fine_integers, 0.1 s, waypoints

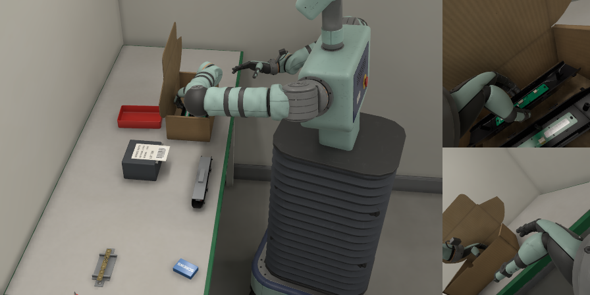R 413 -251 90, 29 96 -1, 95 -29 -9, 81, tips 13 -10 103, 18 89 104, 3 90 105. L 551 -21 50, 2 -23 -97, -96 -28 4, 36, tips 13 -12 104, 18 -61 105, 4 -61 105. Base. Camera -206 1516 1270, 29 -71 -64, -93 -38 0
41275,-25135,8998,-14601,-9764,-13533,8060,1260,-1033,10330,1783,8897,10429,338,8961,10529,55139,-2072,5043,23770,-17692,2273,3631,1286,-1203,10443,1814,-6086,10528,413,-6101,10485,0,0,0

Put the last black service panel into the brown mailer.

41245,-25106,8985,-14572,-9813,-13567,8060,1258,-1031,10331,1784,8896,10429,337,8960,10529,55245,-1966,2428,23770,-17681,2290,2185,1365,-2869,10182,1763,-5041,10310,421,-5421,10261,22,16,-1
